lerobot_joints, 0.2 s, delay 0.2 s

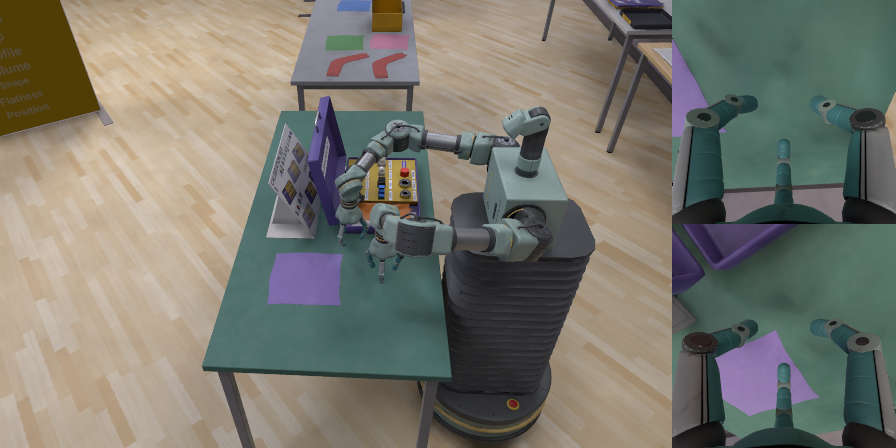R joints 95 17 -105 78 -112 93 88, 570 -81 83, 1 -1 -100, -55 84 -2, 68, tips 0 -42 147, 37 21 147, -36 21 147. L joints 111 23 -124 111 -99 71 -95, 447 98 93, 0 -1 -100, -91 -41 0, 68, tips 0 42 147, 36 -21 146, -36 -21 147. Torso joints 332. Base. Camera 477 1306 1354, 8 -75 -66, -100 -7 -4
{"right_j1.pos": 94.6, "right_j2.pos": 17.2, "right_j3.pos": -104.8, "right_j4.pos": 77.8, "right_j5.pos": -111.7, "right_j6.pos": 93.3, "right_j7.pos": 88.3, "right_grip.pos": 48, "right_thumb_x.pos": 0.0, "right_thumb_y.pos": -41.7, "right_thumb_z.pos": 146.8, "right_index_x.pos": 36.5, "right_index_y.pos": 21.1, "right_index_z.pos": 147.1, "right_middle_x.pos": -36.5, "right_middle_y.pos": 21.1, "right_middle_z.pos": 146.8, "left_j1.pos": 111.0, "left_j2.pos": 22.7, "left_j3.pos": -123.6, "left_j4.pos": 111.2, "left_j5.pos": -98.9, "left_j6.pos": 70.6, "left_j7.pos": -95.5, "left_grip.pos": 48, "left_thumb_x.pos": 0.0, "left_thumb_y.pos": 41.5, "left_thumb_z.pos": 147.0, "left_index_x.pos": 36.4, "left_index_y.pos": -20.9, "left_index_z.pos": 146.3, "left_middle_x.pos": -36.1, "left_middle_y.pos": -21.3, "left_middle_z.pos": 147.0, "t1.pos": 331.6, "forward.pos": 0.0, "left.pos": 0.0, "turn_left.pos": 0.0}

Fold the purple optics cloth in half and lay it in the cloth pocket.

{"right_j1.pos": 92.9, "right_j2.pos": 13.3, "right_j3.pos": -104.5, "right_j4.pos": 69.5, "right_j5.pos": -113.1, "right_j6.pos": 94.2, "right_j7.pos": 98.8, "right_grip.pos": 48, "right_thumb_x.pos": 0.0, "right_thumb_y.pos": -41.8, "right_thumb_z.pos": 146.8, "right_index_x.pos": 36.6, "right_index_y.pos": 21.2, "right_index_z.pos": 147.1, "right_middle_x.pos": -36.6, "right_middle_y.pos": 21.2, "right_middle_z.pos": 146.8, "left_j1.pos": 109.2, "left_j2.pos": 26.0, "left_j3.pos": -125.9, "left_j4.pos": 98.8, "left_j5.pos": -95.6, "left_j6.pos": 72.3, "left_j7.pos": -108.0, "left_grip.pos": 48, "left_thumb_x.pos": 0.0, "left_thumb_y.pos": 41.6, "left_thumb_z.pos": 146.9, "left_index_x.pos": 36.6, "left_index_y.pos": -20.9, "left_index_z.pos": 146.2, "left_middle_x.pos": -36.2, "left_middle_y.pos": -21.5, "left_middle_z.pos": 147.0, "t1.pos": 331.6, "forward.pos": 0.0, "left.pos": 0.2, "turn_left.pos": 0.0}
